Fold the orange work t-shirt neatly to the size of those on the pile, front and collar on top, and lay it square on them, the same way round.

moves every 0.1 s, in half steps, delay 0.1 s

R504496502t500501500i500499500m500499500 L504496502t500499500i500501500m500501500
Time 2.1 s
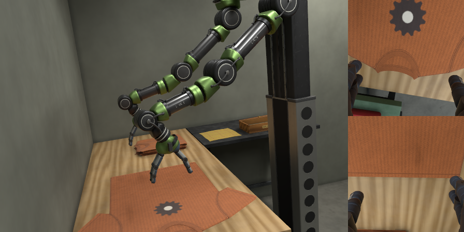C511 R446611653500600500405500470126t500425646i512574647m488574647e509525665 L485611522500600500595500530126t500575645i512426647m488426647e544523547

Rt500509500i500491500m500491500 Lt500491500i500509500m500509500
R504496502500502500500t500512500i500488500m500488500 L504496502499498501500t500488500i500512500m500512500
R504498502499506501500t500511499i500489499m500489499 L507496502500496503500t500489500i500511500m500511500
R504498502499512501500t500510499i500490499m500490499 L507496502500492503500t500489500i500511500m500511500
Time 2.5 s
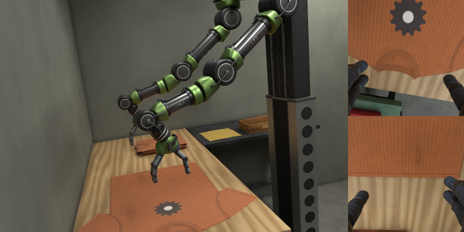C511 R445611653500600500404500471111t500435646i512563647m488563647e509525665 L485611522500600500595500531111t500565646i512436647m488436647e543522547

R504498502500516503500t500511500i500489500m500489500 L506496500500488503500t500489500i500511500m500511500
R503496500500522503500t500512500i500488500m500488500 L503496497500484503500t500489500i500511500m500511500
R501498501498526504500t500512500i500488500m500488500 L502498496500482503500t500489500i500511500m500511500
R501498501498532504500t500512500i500488500m500488500 L502496496498478504500t500489500i500511500m500511500
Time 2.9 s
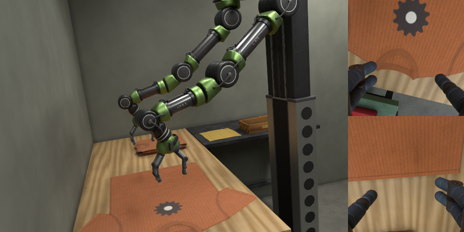C511 R445611653498600500402498481084t500449645i512550647m488550647e509526665 L485611522498600500593502538085t500552646i512449647m488449647e545525547

R501498504498536504500t500512500i500488500m500488500 L502496496500474506500t500489500i500511500m500511500
R500494503498538504500t500508500i500493500m500493500 L502496496500470506500t500489500i500511500m500511500
R501492504497540506500t500510499i500492500m500492500 L500496494501468504500t500496500i500503500m500503500
R501494501496540504500t500503500i500496500m500496500 L497494494501468504500t500484497i500513498m500513498
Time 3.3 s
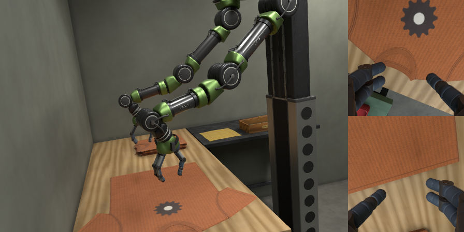C511 R444611653496600500400496504059t500462645i512538647m488538647e511528668 L484611521496600499585504553059t500539646i512462647m488462647e547526546

R500494503496542504500t500509499i500492499m500492499 L496494493501468504500t500497499i500502499m500502499
R497494503497542503500t500521495i500483497m500483497 L496494493501466504500t500484497i500513498m500513498
R496494501497542503500t500507499i500495499m500495499 L496494493501466504500t500503501i500499501m500499501
R496494501496542504500t500493502i500505501m500505501 L495494494503464506500
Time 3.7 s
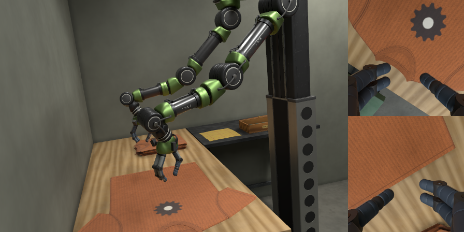C511 R444610653493600499405494529030t500477643i512525645m488525645e514532670 L483610519494600499572506569038t500527644i512471646m488471646e549527544

R496494501494542503500 L495494494503464506500
R497494503496542501500 L496494493503464503500
R496492501496542501500t500497500 L493492493503464503500
R496494501496542501500 L493492493504462502500t500501500
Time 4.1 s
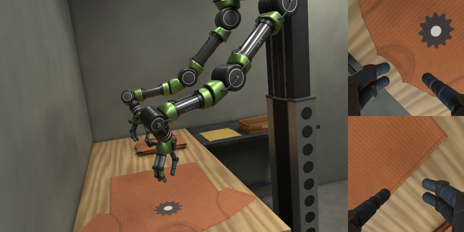C511 R442609653492600499416494553048t500467646i512533646m488533646e516534673 L481609518492600498555506583048t500533645i512468647m488468647e551528542

R493492501496542501500 L492492491504462502500
R493490501496542498500 L492490491503460500500
R493488501496542498500 L490488493503460500500
R493486501496542498500 L490484493504458502500
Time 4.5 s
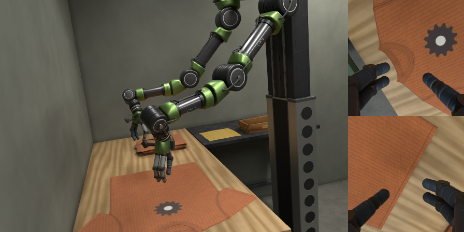C511 R441608653492600498433496574049t500466645i512533647m488533647e519536674 L479608516492600498533504594049t500534645i512468647m488468647e551528541

R490482501497544500500 L489482491504458502500
R490480501497544500500 L488480490504456502500
R490478501497544500500 L485478490503456500500
R490478501496542498500 L482476489503454500500
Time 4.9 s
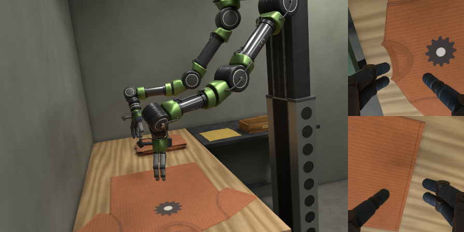C511 R439605653492600499455497589050t500466645i512533647m488533647e521538676 L477605514492600499507502600049t500534645i512468647m488468647e553529540

R489474500496544498500 L482474489504454502500
R486474500496544498500 L482474489504454502500
R486474500497544500500 L483474491504454502500
R487474501497542500500 L482474489503454500500
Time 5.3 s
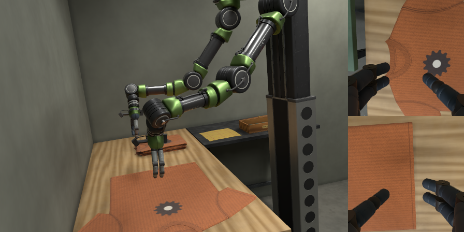C511 R436601653493600499481500598050t500466645i512533647m488533647e523540676 L473601512492600499478500598049t500534645i512468647m488468647e555530540

R489474500497542500500 L482472489503454500500
R487474501497544500500 L481472488503454500500
R486474500497544500500 L481474491503454500500
R486474500497544500500 L479474489503456500500
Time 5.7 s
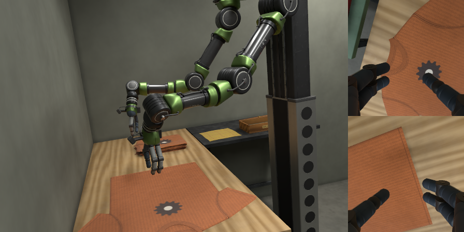C511 R433597653493600499508502600050t500466645i512533647m488533647e525541677 L469597510493600499451498587049t500534645i512468647m488468647e556531540

R486476500496544498500 L481476491503456500500
R486476500496544498500 L479474489503456500500
R484476501499542499500 L479474489503456500500
R486474500499542499500 L476474489503456500500
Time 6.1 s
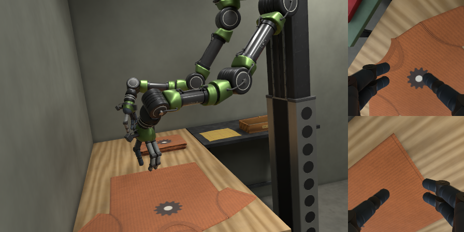C511 R430592653494600498535504594050t500466645i512533647m488533647e526542676 L465593508494600499429497570049t500534645i512468647m488468647e556532540

R483474499499542499500 L476474489503456500500
R483472499499544499500 L476474489501456499500
R483474499497544497500 L476472489501456499500
R483472499499544496500 L475472488501456499500
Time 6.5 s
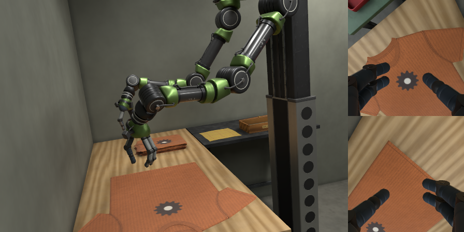C511 R427588653495600499559504581050t500466645i512533647m488533647e526542675 L460588506495600499412496548049t500534645i512468647m488468647e554531541

R483472499500544497500 L475472488501456499500
R482472498500544497500 L475472488503456497500
R482472498500542497500 L473472489503456497500
R483472499500540497500 L475472491500458497500
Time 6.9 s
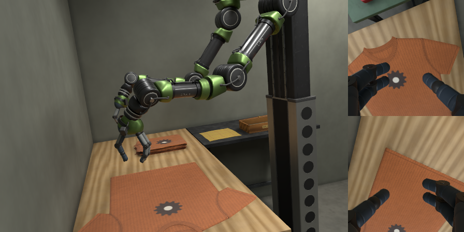C511 R423583653497600499578503562050t500466645i512533647m488533647e525541674 L455583503497600500403497522049t500534645i512468647m488468647e551528541

R486476500500536497500 L478476491500462497500
R489480500500532497500 L482478492500468497500
R489482500501526499500 L485480492500474497500
R492484500501520499500 L487484495500480500500
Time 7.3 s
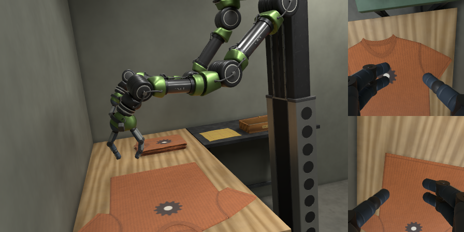C511 R420579652499600500590501543050t500466645i512533647m488533647e522539672 L451579501499600500400499499049t500534645i512468647m488468647e547524541

R494488500500514500500 L492488497500484500500
R497492500500510500500 L496492498500490500500
R500494500500506500500 L500494500500494500500
L503496500
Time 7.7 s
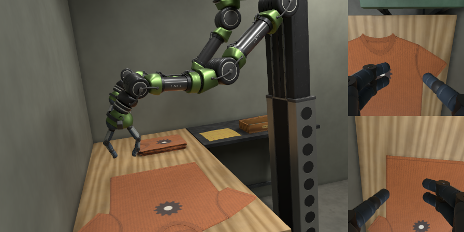C511 R419578652500600500594500535050t500466645i512533647m488533647e520537671 L449578501500600500400500490049t500534645i512468647m488468647e545521541

hold
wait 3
R504498502 L506496503
R506496503 L507496502
hold
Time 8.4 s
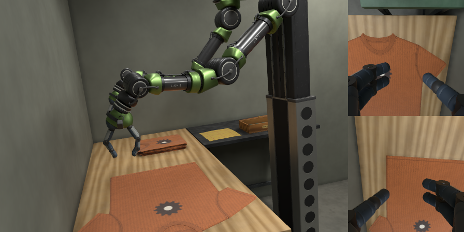C511 R419578652500600500594500534050t500466645i512533647m488533647e520537671 L449577501499600500401499490049t500534645i512468647m488468647e545521541

hold
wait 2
R503500500 L503500503
R503506500e494504497 L503506503e494500500
R503516500e496512498 L504514502e494510500
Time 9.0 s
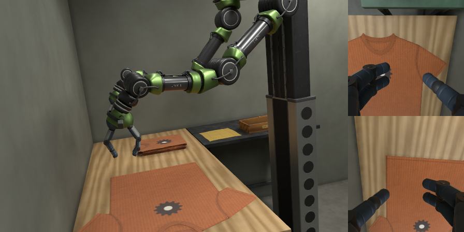C511 R419577652500600500594500534050t500466645i512533647m488533647e521537671 L449577501499600500401499490049t500534645i512468647m488468647e545522541

R503526500e493524498 L504524502e493522498
R503536500e493534498 L503534500e493530498
R501544501e494542500 L503544500e493538498
R501554501e496546498 L503554500e493542498
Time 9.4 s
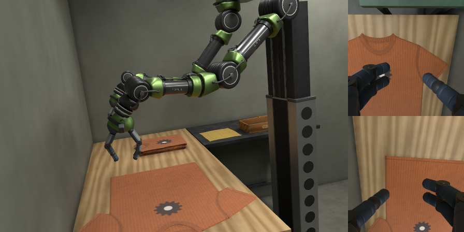C511 R419582652500600500594500534050t500466645i512533647m488533647e521542671 L449582501500600500401500490049t500534645i512468647m488468647e545526541

R501560501e497548500 L504562502e494542500
R503556500e496546498 L504558502e494542500
R504550502e496546498 L504550502e494542500
R503548500e496546498 L501544501e493542498
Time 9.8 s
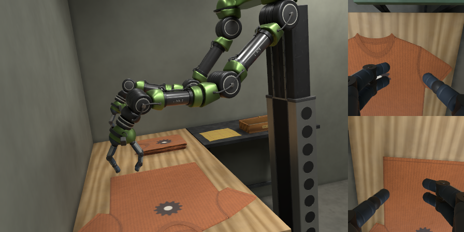C511 R419592652500600500594500534050t500466645i512533647m488533647e521551671 L449593501500600500401500490049t500534645i512468647m488468647e545535541

R503548500e496546498 L503546503e493542498
R503546500e494544500 L501544501e493542498
R501546501e494544500 L503546500e494542500
R501546501e494546500 L503546500e493542498
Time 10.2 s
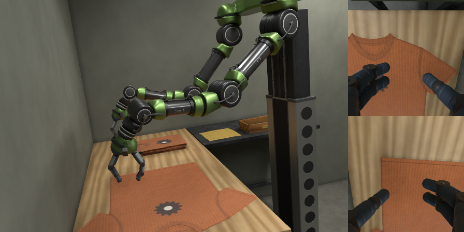C511 R419601652500600500594500534050t500466645i512533647m488533647e521560671 L449601501500600500401500490049t500534645i512468647m488468647e545544541

R501548501e496546498 L504548502e494544500
R503548500e496546498 L504548502e494544500
R503550500e496546498 L504550502e494542500
R503548500e496546498 L503548500e493542498
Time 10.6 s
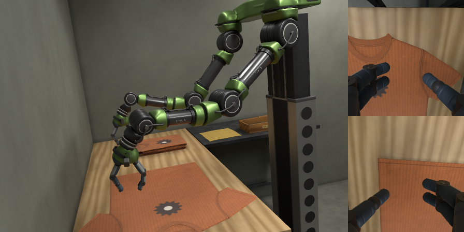C511 R419610652500600500594500534050t500466645i512533647m488533647e521569671 L449610501500600500401500490049t500534645i512468647m488468647e545553541

R503550500e496546498 L503548500e493542498
R503548500e496546498 L503546500e493542498
R503546500e496546498 L504544502e494542500
R501546501e496544498 L503546503e494542500
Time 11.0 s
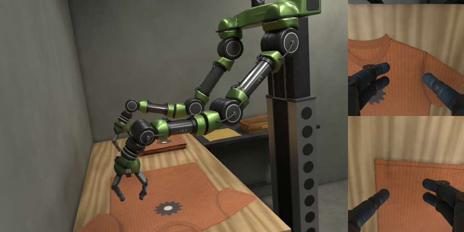C511 R419620652500600500594500534050t500466645i512533647m488533647e521578671 L449619501500600500401500490049t500534645i512468647m488468647e545562541

R501544501e494544500 L503544503e494542500
R501546501e494546500 L501546501e493542498
R503548500e496548498 L503548500e493544498
R503550500e496548498 L503550500e496544498
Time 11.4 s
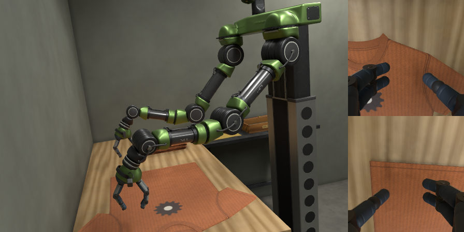C511 R419628652500600500594500534050t500466645i512533647m488533647e521586671 L449628501499600500401500490049t500534645i512468647m488468647e545570541

R503548500e496546498 L504548502e496544498
R503546500e496546498 L504546502e494542500
R503546503e496546498 L504544502e494542500
R501546501e496546498 L503546500e493542498
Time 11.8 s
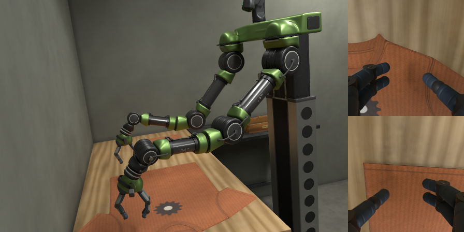C511 R419637652500600500594500534050t500466645i512533647m488533647e521595671 L449637501500600500401500490049t500534645i512468647m488468647e545580541

R501544501e494546500 L503544500e493542498
R503540500e493546498 L501540501e494542500
R503532500e494540500 L501532501e494538500
R503522500e494528500 L501522501e494526500
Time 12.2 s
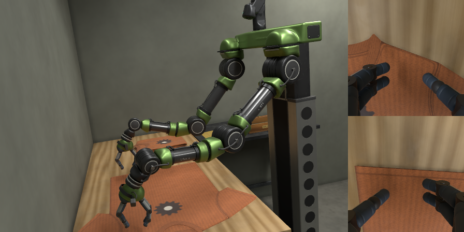C511 R419645652500600500594500534050t500466645i512533647m488533647e521604671 L449645501500600500401500490049t500534645i512468647m488468647e545588541

R501510501 L504510502
hold
L504500502
R503500500
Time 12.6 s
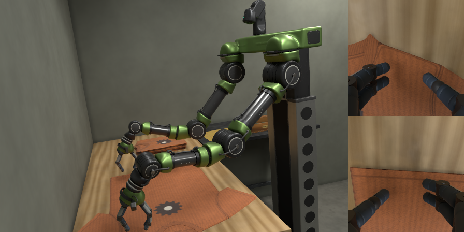C511 R419648652500600500594500534050t500466645i512533647m488533647e520608671 L449648501499600500401500490049t500534645i512468647m488468647e545593541

hold
hold
R503502500 L503502500
R503504500 L503504500
R501508499 L503508500
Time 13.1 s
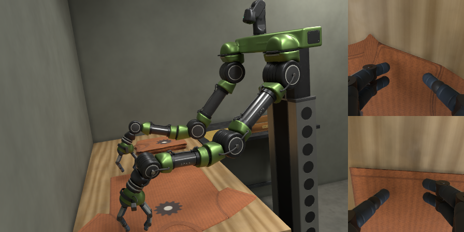C511 R419649652500600500594500534050t500466645i512533647m488533647e520608671 L449649501499600500401499490049t500534645i512468647m488468647e545593541

R500512500 L503512500
R500518500 L500518500
R500522497 L500522500
R500526497 L501524499
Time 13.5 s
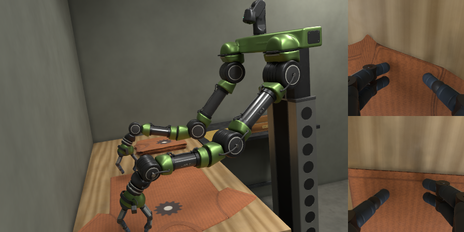C511 R419651652500600500594500534050t500466645i512533647m488533647e520608671 L449651501499600500401500489049t500534645i512468647m488468647e545592541

R500526497 L501524499
R501522499 L501522499
R501518499 L501518501
R501512499 L501510501
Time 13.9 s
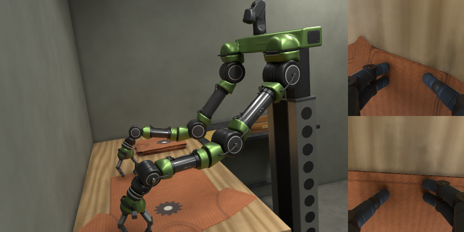C511 R419656652500600500594500534050t500466645i512533647m488533647e521609671 L449656500500600500401500490049t500534645i512467647m488467647e544591540

R501508499 L503506500
hold
hold
L501506501
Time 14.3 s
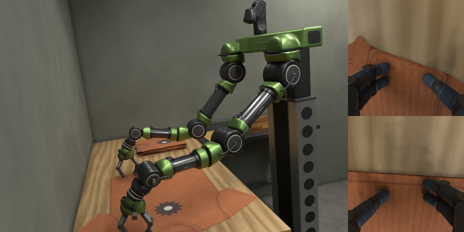C511 R419656652500600500594500534050t500466645i512533646m488533646e521608671 L449656500500600500401500490049t500534645i512467647m488467647e544590540

Rt500499500
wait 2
Rt500504500i500496500m500496500 Lt500496500i500504500m500504500
Ri500495500m500495500 Lt500495500i500505500m500505500
Rt500505500 Lt500495500
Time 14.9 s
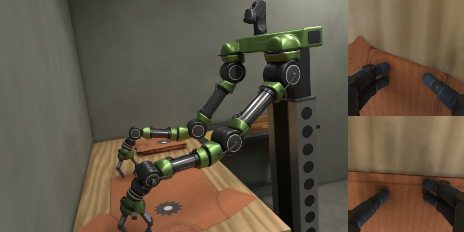C511 R419656652500600500594500535049t500467645i512533646m488533646e520608671 L449656500500600500401500489049t500533645i512467647m488467647e543590540

Rt500505500i500495500m500495500 Lt500495500i500505500m500505500
Lt500495500i500505500m500505500
Rt500505500i500495500m500495500 Lt500495500i500505500m500505500
Lt500495500i500505500m500505500
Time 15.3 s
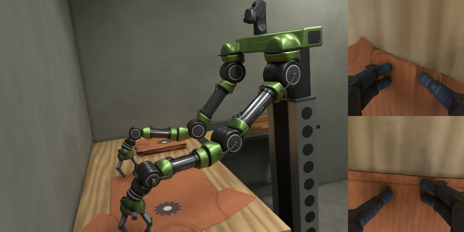C511 R419656651500600500594500535040t500472645i512529646m488529646e520608670 L449656500500600500401500489038t500527645i512472647m488471647e543590540

Rt500504500i500496500m500496500 Lt500495500i500505500m500505500
Rt500504500i500496500m500496500 Lt500495500i500505500m500505500
Rt500504500i500496500m500496500 Lt500495500i500505500m500505500
Rt500504500i500496500m500496500 Lt500495500i500505500m500505500
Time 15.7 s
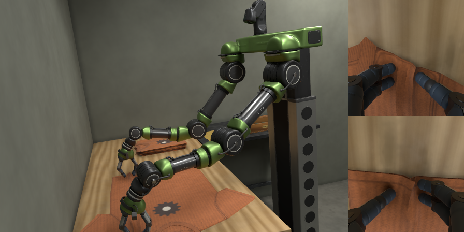C511 R419656651500600500594500534032t500476645i512525646m488525646e520608670 L449656500499600500401499490028t500522646i512477647m488476646e543590540

Rt500504500i500496500m500496500 L504506502t500495500i500505500m500504500
Rt500504500i500496500m500496500 Lt500495500i500505500m500504500
Rt500504500m500496500 Lt500495500i500505500m500504500
Rt500504501i500496501m500496501 Lt500495500i500505500m500504500
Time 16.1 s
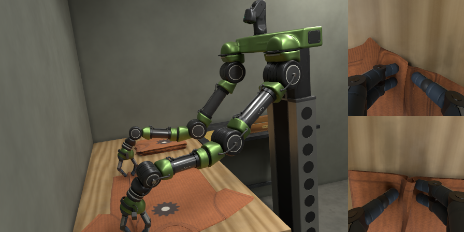C511 R418656651499600500594501534024t500480645i512521646m488521646e520608670 L448656500499600500401499490018t500516646i512482647m488481646e544590540

Rt500504501m500496501 Lt500495500i500505500m500504500
Rt500505500i500496500m500496500 Lt500495500i500505500m500504500
Rt500506500i500495500m500495500 Lt500495500i500505500m500504500
Rt500506500i500495500m500495500 Lt500495500i500505500m500504500
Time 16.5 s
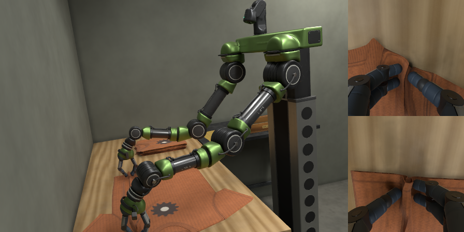C511 R418656651499600500594501534016t500485646i512518647m488518647e520608670 L449656500499600500401499489008t500511646i512486647m488484646e544590540

Rt500505500i500495500m500495500 Lt500495500i500506500m500505500
Rt500506500i500495500m500495500 Lt500499500i500506500m500505500
Rt500506500i500495500m500495500 Li500502499m500506500
Rt500506500i500495500m500494500 Lt500499499m500507499
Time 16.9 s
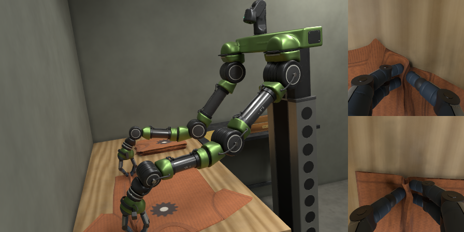C511 R418656651499600500594501535005t500491646i512513647m488513647e520608670 L448656500499600500401499489004t500509647i512489648m488487647e544590540

Rt500500499i500494499m500494499 Lm500507499
Ri500493499m500493499 Lt500491496i500508497m500507497
Ri500493499m500498499 Lt500478488i500518492m500516492
Ri500494499 Lt500468479i500527486m500525486
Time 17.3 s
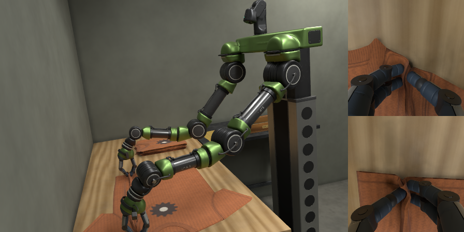C511 R419656651499600500594501534001t500491646i512509647m488510647e520608670 L449656500499600500401499490002t500509646i512490647m488489647e544590540

Rt500507498i500495498m500494498 Lt500466477i500528485m500527485
Rt500519490i500485493m500484493
Rt500530481i500476487m500475487
Rt500532477i500474484m500473485
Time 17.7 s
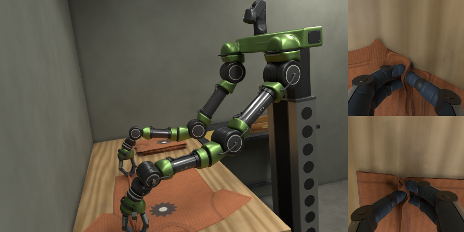C511 R419656651499600500594501534000t500492645i512507647m488508646e520608670 L448656500499600500401499490000t500508645i512491646m488490646e544590540

Rt500531478i500474485
Rt500530479
hold
R501506501
hold
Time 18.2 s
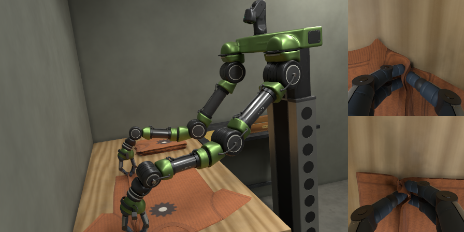C511 R419657651499600500594500534000t500494644i512506646m488507646e521608670 L449656500499600500401499490000t500508645i512491646m488490646e544590540

hold
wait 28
R501504501 L504504502
R501500501 L504500502
R503494503 L504494502
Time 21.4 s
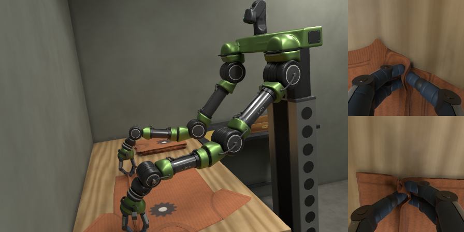C511 R419657651500600500594500534000t500494644i512506646m488507646e520608670 L449656500499600500401499490000t500508645i512491646m488490646e544590540

R503486503500500503500 L503486500499500501500
R503476503 L503476500
R503466503498500504500 L503466500498500504500
R503456503498500507500 L503456500498500507500
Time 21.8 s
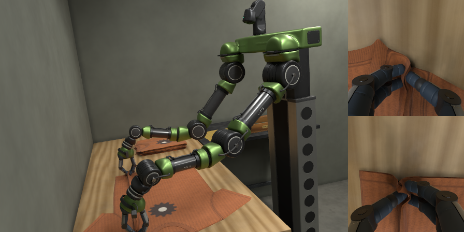C511 R418654651499600500594501535000t500494644i512506646m488507646e521609671 L448654500499600500401499490000t500508645i512491646m488490646e545592540

R503450503498500507500 L503450500498500507500
R501442501498500510500 L501440499498500510500
R499434501498500510500 L499434499498500510500
R499430501498500513500 L499430499498500513500
